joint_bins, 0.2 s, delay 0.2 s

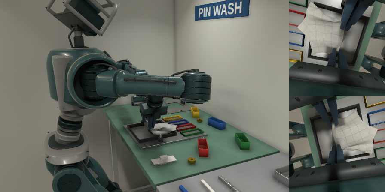R joints 89 41 -106 132 -103 57 4, 304 -46 60, 0 37 -93, 100 -1 0, 3. L joints 77 34 -90 129 75 -77 5, 309 38 60, 1 -23 -97, -100 0 -1, 8. Torso joints 400. Base. Camera -64 -991 484, 33 91 -27, 94 -35 -4

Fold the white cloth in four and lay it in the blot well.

121 127 124 134 112 129 139 50 122 128 123 135 117 128 136 51 128 128 128 128
